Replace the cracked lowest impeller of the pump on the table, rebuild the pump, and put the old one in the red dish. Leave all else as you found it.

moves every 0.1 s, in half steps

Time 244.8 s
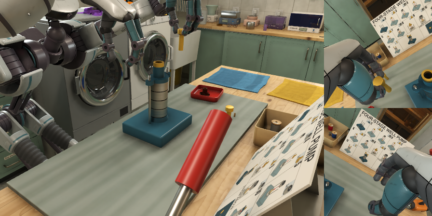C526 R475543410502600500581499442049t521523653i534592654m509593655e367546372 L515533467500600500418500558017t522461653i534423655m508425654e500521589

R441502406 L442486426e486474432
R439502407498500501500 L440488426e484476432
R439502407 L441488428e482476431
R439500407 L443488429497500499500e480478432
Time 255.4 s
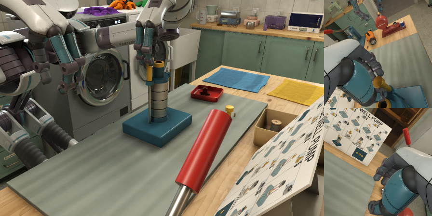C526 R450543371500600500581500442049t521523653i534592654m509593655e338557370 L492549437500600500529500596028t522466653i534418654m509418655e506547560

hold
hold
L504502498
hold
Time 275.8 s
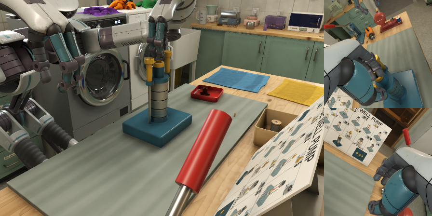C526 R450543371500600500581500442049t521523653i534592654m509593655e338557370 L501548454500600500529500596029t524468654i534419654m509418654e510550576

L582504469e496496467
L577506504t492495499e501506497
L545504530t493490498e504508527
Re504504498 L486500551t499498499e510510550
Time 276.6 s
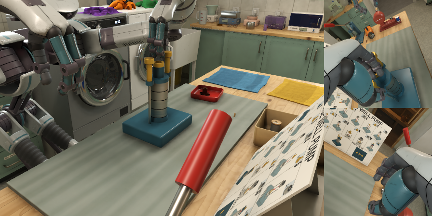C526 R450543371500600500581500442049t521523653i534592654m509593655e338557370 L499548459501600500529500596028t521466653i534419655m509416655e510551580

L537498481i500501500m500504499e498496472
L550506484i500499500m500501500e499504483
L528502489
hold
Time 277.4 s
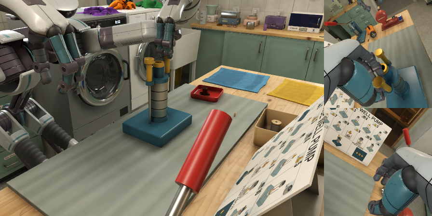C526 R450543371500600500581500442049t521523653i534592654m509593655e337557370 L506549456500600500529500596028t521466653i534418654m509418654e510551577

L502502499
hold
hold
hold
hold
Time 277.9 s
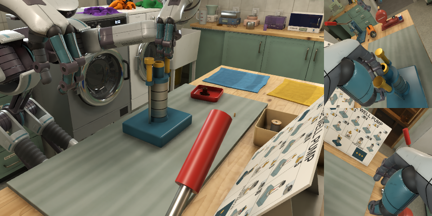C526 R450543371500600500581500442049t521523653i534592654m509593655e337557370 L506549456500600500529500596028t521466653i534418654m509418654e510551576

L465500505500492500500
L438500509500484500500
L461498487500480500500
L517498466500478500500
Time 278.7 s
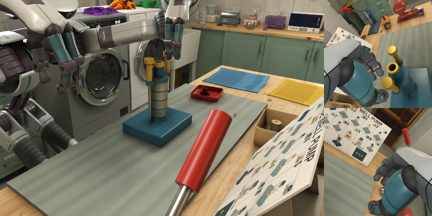C526 R450543371500600500581500442049t521523653i534592654m509593655e338557370 L512549454499600501506499600030t522469653i534418654m509418654e509548578

L476502544499480498500t498497500e502498561
L428496531499480498500t500499500e498484547
L409494498499480498500e494474511
L419498471502480499500i500511498e493474481
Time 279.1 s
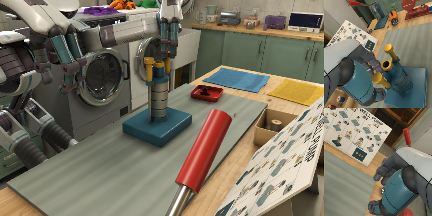C526 R451543371500600500581500442049t521523653i534592654m509593655e338557370 L504549459500600499491501600033t520466653i534414655m509411656e509545586

L465502457503482501500i499506499e494480463
L524498456500480500500t501501500i500501500m500505498e494482463
L571504483501480502500m500501499e498494490
L587504513498480501500e501502517
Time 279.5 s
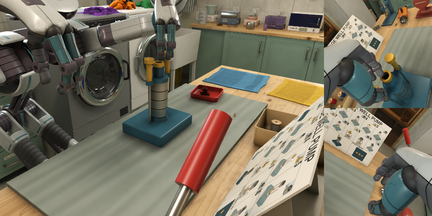C526 R450543371500600500581500442049t521523653i534592654m509593655e338558370 L504549451500600501478499597030t528469654i534419654m509419654e508542580

L571502544499480498500t493497500m500499501e502502543
L539506555499480498500t489489499i500499500e501500555
L478504539500480500500e496486539
L431500512500480500500t500499500
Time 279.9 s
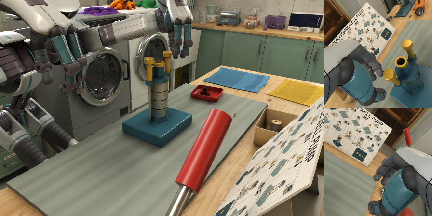C526 R451543371500600500581500442049t521523653i534592654m509593655e338557370 L512549460499600500464500593028t520466653i534418654m509418655e508541589

L415496473499480498500
L423498447502482499500i500509499
L468500444503482501500i499509499
L518500459500480500500i500502500m500506498e492480459
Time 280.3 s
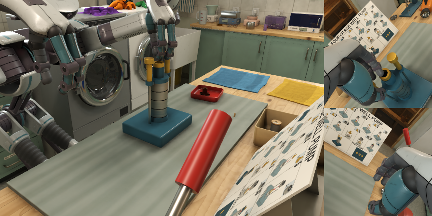C526 R450543370500600500581500442049t521523653i534592654m509593655e338557370 L499549453500600501451500587028t521466654i534418655m509417655e506535581

L565502497498480501500e497492499
L579500534500480500500i500499500m500500499
L561502565500480500500
L532502569499480498500m500499500
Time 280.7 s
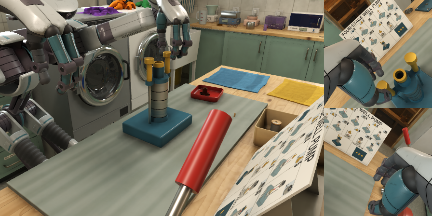C526 R450543370500600500581500442049t521523653i534592654m509593655e338558370 L510549456500600501439499579034t526473655i534418655m509418654e506535585

L481504540499480498500t493491498
L437500498500480500500t499498499e490470492
L423498452502480499500e484456446
L435498426502482499500
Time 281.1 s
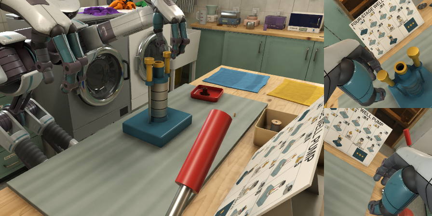C526 R451543371500600500581500442049t521523653i534592654m509593655e338557370 L504549459499600499427500569032t520466653i534409656m509417654e505530586

L473500436502482499500i500510498
L510502465500482500500m500507498
L545500517500480500500i500501500m500503500
L557500557500480500500i500499500m500501500
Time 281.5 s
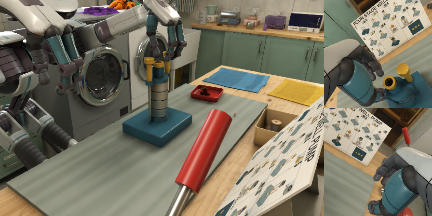C526 R450543370500600500581500442049t521523653i534592654m509593655e338557370 L504549451500600500419500558027t521466653i534419654m509418654e503527576

L544498572500478500500e503498558
L521500561500478500500i500499500e498490547
L488500508500480500500
L468502460502482499500
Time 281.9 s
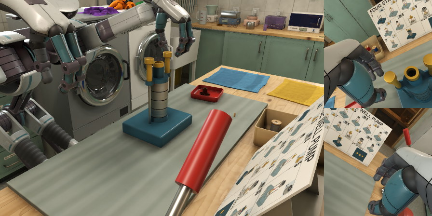C526 R451543371500600500581500442049t521523653i534592654m509593655e338557370 L509549462499600499411500545028t521467653i534418654m509418654e503526585

L470502450502488499500
hold
hold
hold
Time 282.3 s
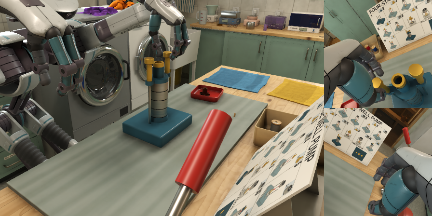C526 R450544370500600500581500442049t521523653i534592654m509593655e338557370 L505549455500600500409500541028t521467653i534418654m509418654e501524577

hold
hold
hold
L497500497
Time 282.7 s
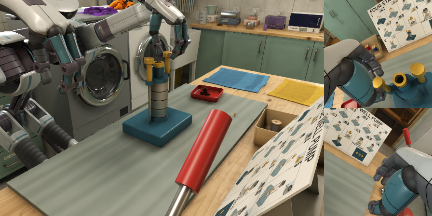C526 R450543370500600500581500442049t521523653i534592654m509593655e338557370 L505549456500600500409500541028t521467653i534418654m509418654e502524577

L496498500
hold
hold
hold
Lm500501500
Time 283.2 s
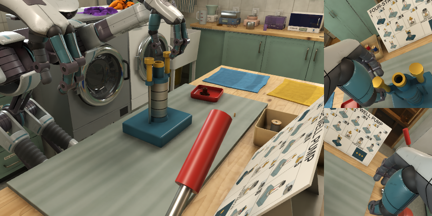C526 R450543371500600500581500442049t521523653i534592654m509593655e338557370 L505549456500600500409500541028t521467653i534418654m509418654e501524577

Lt500496500i500504500m500504500
hold
Lt500496500i500504500m500499500
Lt500496500i500504500m500499500
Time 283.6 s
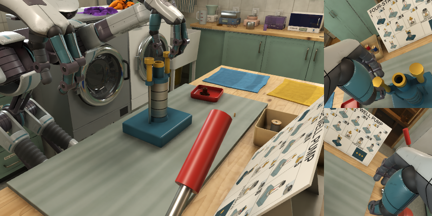C526 R450543371500600500581500442049t521523653i534592654m509593655e338557370 L505549456500600500409500541022t521463653i534421654m509419655e501524577

Lt500501500i500504500
Lt501497499i499502499m500503499
Lt502480494i498509497m499511496
Lt504468488i497515494m499516493
L500500500t503470489
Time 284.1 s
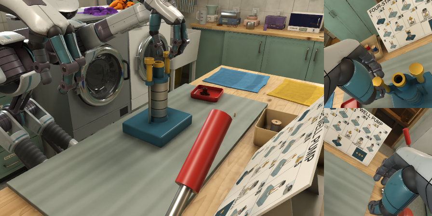C526 R450543371500600500581500442049t521523653i534592654m509593655e338557370 L505549456500600500409500541017t521460652i533424654m509421654e501524577

L500500500500502500500i498515495m499515494
L500500500500536500500
L501500502500578500500e524550546
L503500503500604500500t504469488m500516494
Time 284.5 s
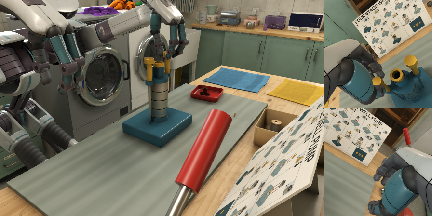C526 R450543371500600500581500442049t521523653i534592654m509593655e338557370 L505549456500600501427500569016t523459652i534424654m507422654e504529581

L504500500498608501500t503465485i497517494m500517493
L504500498499606503500t502462482i496520492m500518491e524574509
L504500498499602503500t501460481i496521492m500518491
L503500497499602503500t499460481
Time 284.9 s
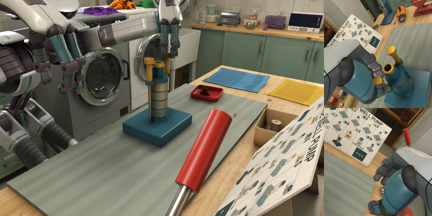C526 R450543371500600500581500442049t521523653i534592654m509593655e338557370 L505549456501600500491500600015t527459652i534424654m507424653e508543584

L503500497499604503500
L502500495501600502500
L502500495500578500500
L499500498500496500500t494461481i497522491
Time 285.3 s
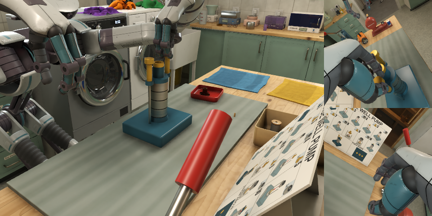C526 R450543371500600500581500442049t521523653i534592654m509593655e338557370 L506549456500600499547500588013t532458652i534423654m507427653e510553572

Lt491461481m501514493
hold
Lt492462482m501517492
hold
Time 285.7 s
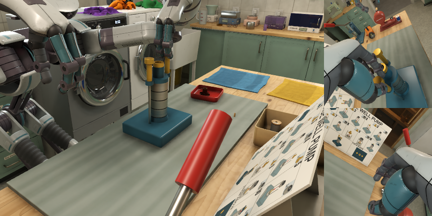C526 R450543371500600500581500442049t521523653i534592654m509593655e338557370 L506549456500600500532500595013t528458652i536425654m508424653e510553576

Lt498466485i495518493m500515493
Lt495483494i498508497m500507497
L499498498t499500500i501500500m499500500
Lt500501500i500499500m500499500
L499498498
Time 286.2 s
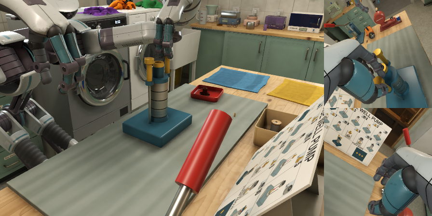C526 R450543371500600500581500442049t521523653i534592654m509593655e338557370 L506549456500600500532500595017t529461653i536424654m507423654e510552576

L499492498500494500500t499500500i499499500m500499500
L500484500500484500500t499500500i500498500m500498500e497476512
L500474500500474500500t498505499i500494500m500494500
L498466501500466500500t495506499i499495500m501494500
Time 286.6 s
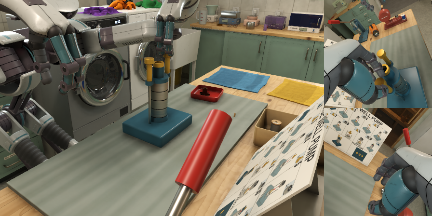C526 R450543371500600500581500442049t521523653i534592654m509593655e338557370 L506546456500600500523500597022t528463653i536421654m508420654e509549578

L497464497500460500500t494505500m501497500
L496464495500458500500m501499501
L494466492500458500500t497500501i499499500
L492472488499458498500
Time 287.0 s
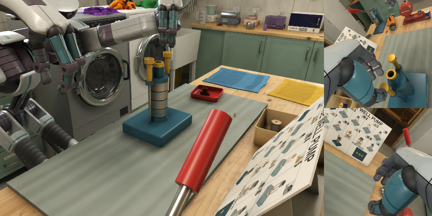C526 R450543371500600500581500442049t521523653i534592654m509593655e338557370 L505539455500600500494500600030t523468653i534417654m509416654e508541580

L488476484499460498500e486454498
L485480481499460498500t499500500e483450492
L482486475500458500500e483454486
L480490472500458500500e481454478
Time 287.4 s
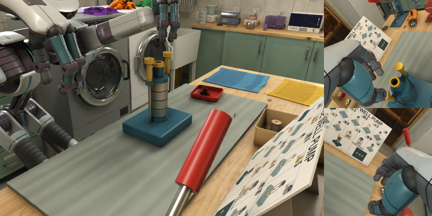C526 R450543371500600500581500442049t521523653i534592654m509593655e338557370 L502535452500600500466500594030t522467653i534417654m509416655e505531578

L477492469500458500500
L476494467499460498500
L474498468499460498500
L476500467501458497500
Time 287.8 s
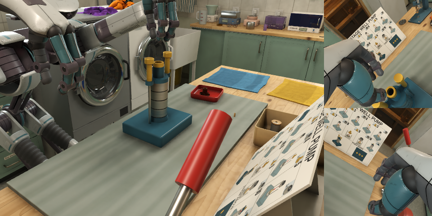C526 R450543371500600500581500442049t521523653i534592654m509593655e338557370 L498534445500600500441500580031t521467653i534417654m509416655e500523572

L478502471502458499500
L479506472500458500500e472460458
L482512475499460498500e473464466
L486516480499460498500
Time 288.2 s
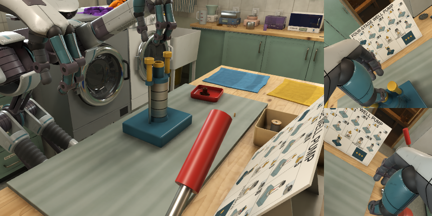C526 R450543371500600500581500442049t521523653i534592654m509593655e338557370 L493535439500600500420500560031t521467653i534417654m509416655e495515564

L489522485502458499500
L491526486502458499500
L493532490502458499500
L495534494500460500500
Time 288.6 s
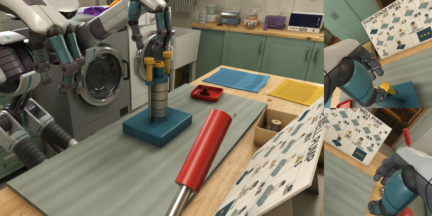C526 R450543371500600500581500442049t521523653i534592654m509593655e338557370 L491540437500600500406500534031t521467653i534417654m509416655e491512556

L497538499500460500500e486492474
L500538500499462498500
L500532500501468497500
L500524500502476499500
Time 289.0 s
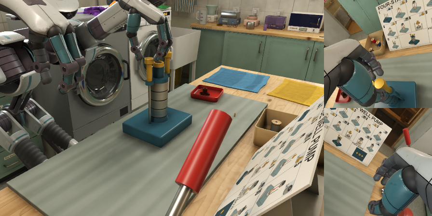C526 R450543371500600500581500442049t521523653i534592654m509593655e338557370 L491547436501600500400501508031t521467653i534417654m509416655e489512550

L500514500503486501500
L500506500
hold
hold
